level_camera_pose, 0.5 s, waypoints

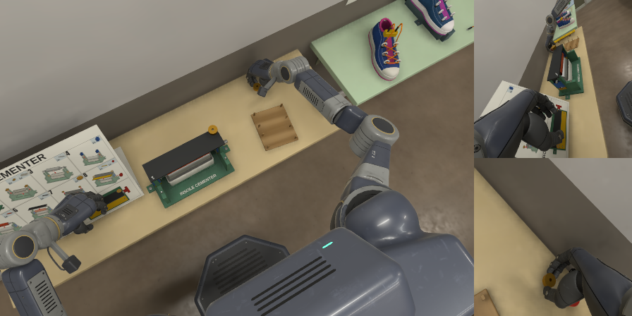R 98 1050 620, 0 100 0, -70 0 71, 22, tips 15 26 124, 23 64 125, 6 63 125, -10 40 63, -21 39 57. L -344 884 127, 0 100 0, -50 0 -87, 34, tips 15 -22 125, 21 -71 126, 4 -71 126, -12 -72 122, -27 -74 109. Base. Camera 1908, 2 95 32, 100 -2 0
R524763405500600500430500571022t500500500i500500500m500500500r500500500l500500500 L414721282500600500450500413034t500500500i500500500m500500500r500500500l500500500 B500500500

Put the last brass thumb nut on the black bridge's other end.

R524760405500600500430500571006t500506499i500497499m500498499r500501497l500501497
